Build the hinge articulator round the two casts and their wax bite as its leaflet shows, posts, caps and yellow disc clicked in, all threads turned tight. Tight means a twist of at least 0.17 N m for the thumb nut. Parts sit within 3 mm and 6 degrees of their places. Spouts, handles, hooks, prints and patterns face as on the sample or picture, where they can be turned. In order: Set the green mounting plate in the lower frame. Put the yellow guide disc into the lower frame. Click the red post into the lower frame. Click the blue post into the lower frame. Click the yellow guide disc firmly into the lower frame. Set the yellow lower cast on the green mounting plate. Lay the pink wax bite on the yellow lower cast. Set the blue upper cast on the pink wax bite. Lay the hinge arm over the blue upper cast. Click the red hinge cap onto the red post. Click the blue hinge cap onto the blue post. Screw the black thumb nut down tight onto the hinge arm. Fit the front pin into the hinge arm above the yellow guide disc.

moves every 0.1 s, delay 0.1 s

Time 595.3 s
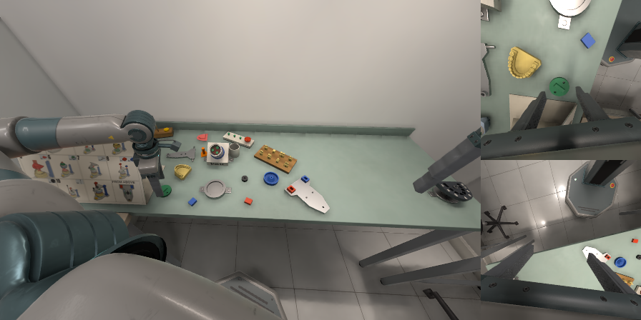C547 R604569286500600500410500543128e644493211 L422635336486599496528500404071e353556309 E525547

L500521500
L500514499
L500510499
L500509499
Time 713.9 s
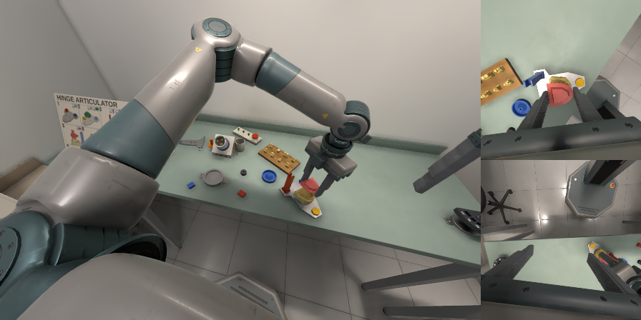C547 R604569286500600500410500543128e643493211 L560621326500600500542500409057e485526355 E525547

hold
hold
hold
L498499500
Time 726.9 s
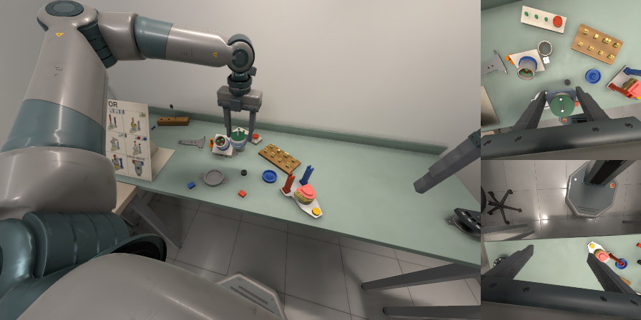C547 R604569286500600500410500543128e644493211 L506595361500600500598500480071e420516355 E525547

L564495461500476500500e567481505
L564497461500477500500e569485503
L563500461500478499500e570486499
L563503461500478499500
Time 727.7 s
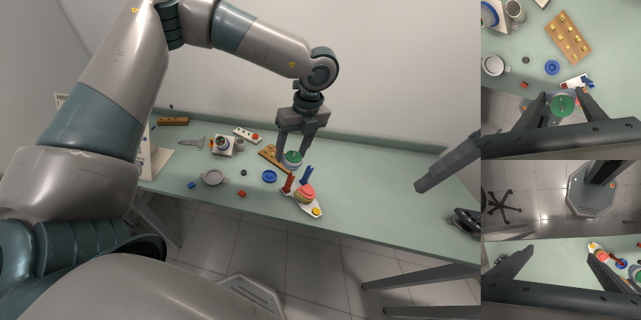C547 R604569286500600500410500543128e643493211 L545599339500600501597500526071e464508354 E525547

L544538473500484499500
L532543480500486499500
L519540488
L508531494500494499500e519517500
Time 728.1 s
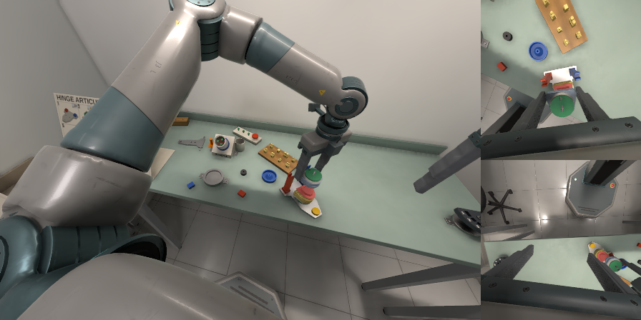C547 R604569286500600500410500543128e643493211 L557614331500600501591500541071e480514352 E525547

L502518498e509511501
Le505505500
hold
hold
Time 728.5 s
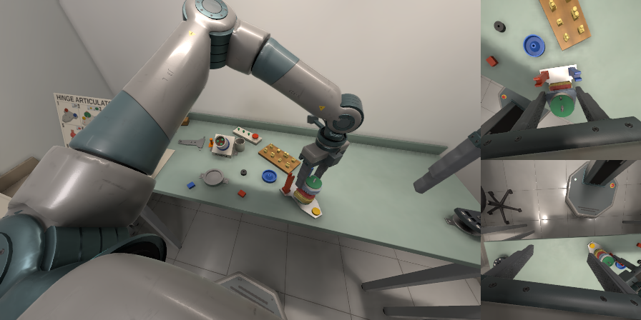C547 R604569286500600500410500543128e643493211 L558617331500600501590500543071e482516352 E525547

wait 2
L499498500499500500500
L498501500
L498505500
L497509500
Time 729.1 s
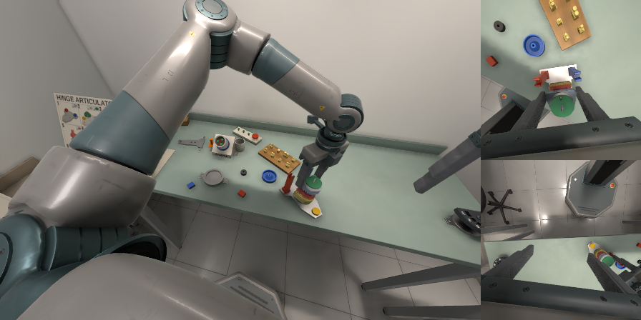C547 R604569286500600500410500543128e643493211 L558618331500600500590500543071e483517352 E525547

L498510500500501500500
L498509499
L499508499
L499505499
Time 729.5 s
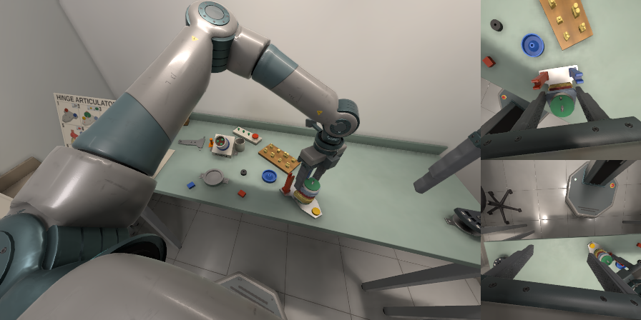C547 R604569286500600500410500543128e643493211 L558621331500600500591500542071e483519353 E525547

hold
hold
hold
hold
L498499500
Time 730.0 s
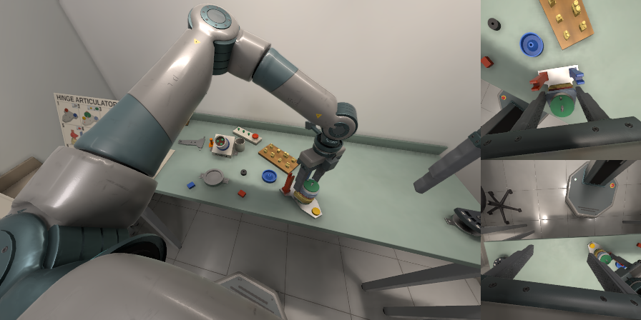C547 R604569286500600500410500543128e643493211 L558622331500600500591500542071e484520353 E525547

L497500500
hold
hold
L497500500
hold
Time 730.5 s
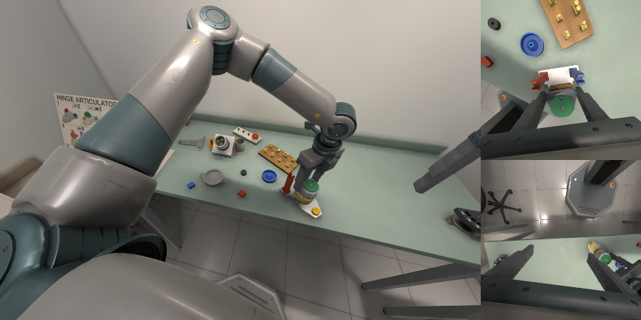C547 R604569286500600500410500543128e643493211 L557623331500600500591500542071e483520353 E525547

hold
L498499500
L498500500500500500512
hold
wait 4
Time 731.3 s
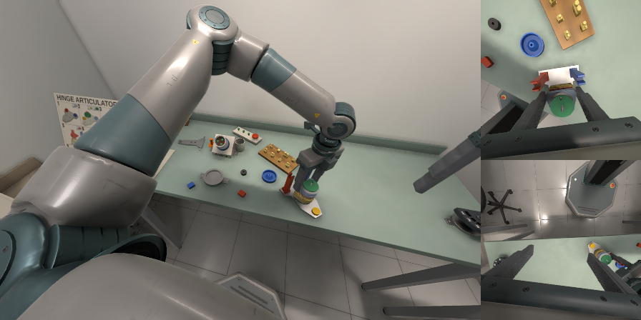C547 R604569286500600500410500543128e643493211 L557623331500600500591500542083e483520354 E525547

L499497499
L499490499
L499480499
L497464500501501500500
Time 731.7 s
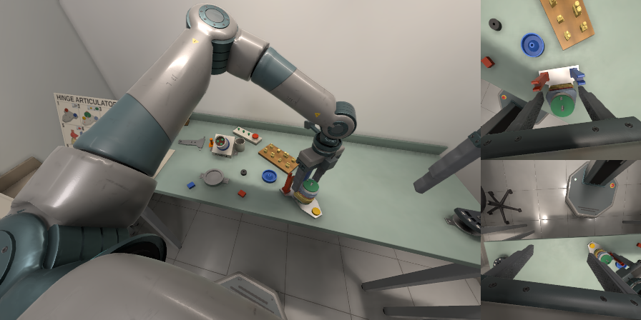C547 R604569286500600500410500543128e643493211 L557620331500600500591500542083e482519353 E525547

L493452503500503500471
L479453513500508500500
L462463523500513500500
L448476532500519500500
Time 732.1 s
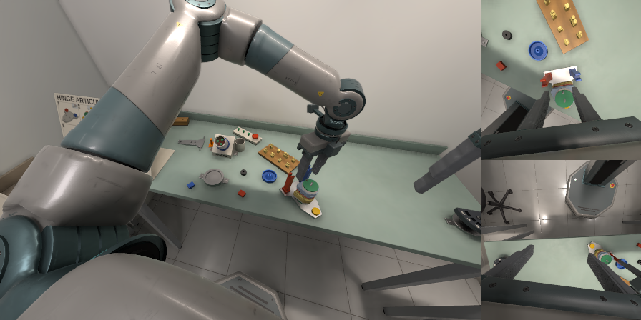C547 R604569286500600500410500543128e643493211 L550606336500600500594500534054e473512354 E525547

L441485537500522500500e435500513
L439491539500525500500
L439494539500526500500
L438497538500528501500
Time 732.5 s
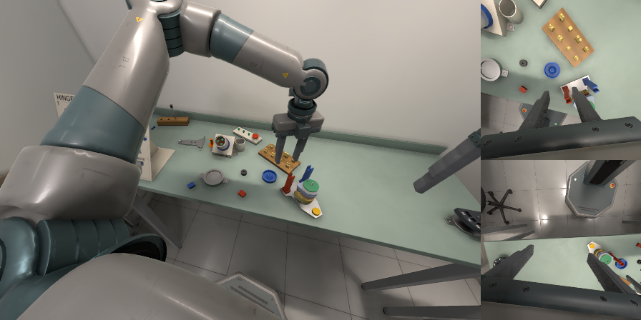C547 R604569286500600500410500543128e644493211 L531603349501600500600499506054e452512357 E525547

L438499538500529501500
L438500538500531501500e437516501
L438501539500532500500e439516498
L438502538501533500500
